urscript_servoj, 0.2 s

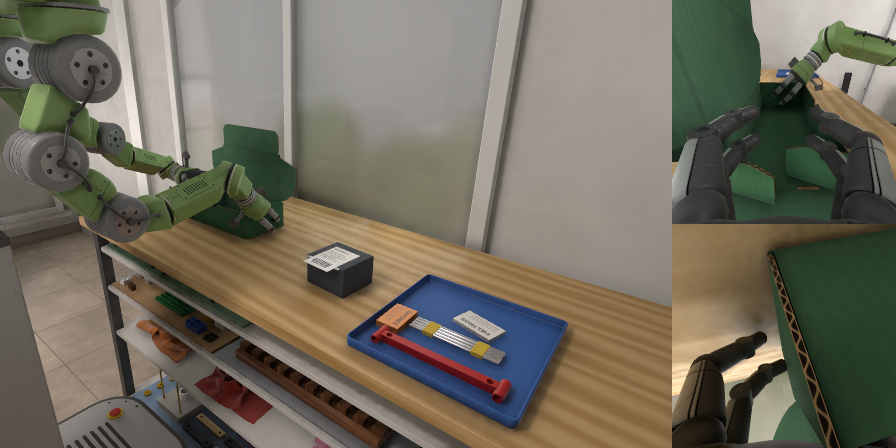R joints -3 -27 52 75 26 -67 -65, 584 -139 32, 67 16 -72, 0 98 21, 40, tips 18 -26 145, 18 30 145, -18 27 145, -18 -3 144. L joints 21 36 16 16 129 -137 26, 565 137 98, 0 -100 -9, -100 0 -1, 55, tips 19 36 147, 18 -36 147, -18 -36 147, -18 36 147. Torso joints 716. Base. Camera -262 -1056 508, 74 57 -36, 62 -78 3
servoj([-0.0609, -0.4657, 0.9104, 1.3042, 0.4563, -1.1727, -1.1313]) # right
rq_move(174) # right
set_thumb([0.018, -0.026, 0.145]) # right
set_index([0.018, 0.030, 0.145]) # right
set_middle([-0.018, 0.027, 0.145]) # right
set_ring([-0.018, -0.003, 0.144]) # right
servoj([0.3743, 0.6203, 0.2844, 0.2771, 2.2461, -2.3978, 0.4606]) # left
rq_move(143) # left
set_thumb([0.019, 0.036, 0.147]) # left
set_index([0.018, -0.036, 0.147]) # left
set_middle([-0.018, -0.036, 0.147]) # left
set_ring([-0.018, 0.036, 0.147]) # left
set_torso([0.716])
set_base([0.000, 0.000, 0.0000])

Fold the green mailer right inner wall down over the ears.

servoj([-0.0608, -0.4495, 0.9178, 1.2932, 0.4619, -1.1894, -1.1249]) # right
rq_move(173) # right
set_middle([-0.018, 0.023, 0.144]) # right
set_ring([-0.018, 0.004, 0.141]) # right
servoj([0.3731, 0.6498, 0.2342, 0.2637, 2.2374, -2.4013, 0.4400]) # left
rq_move(141) # left
set_middle([-0.018, -0.040, 0.147]) # left
set_ring([-0.018, 0.043, 0.147]) # left
set_base([0.000, 0.000, -0.0003])
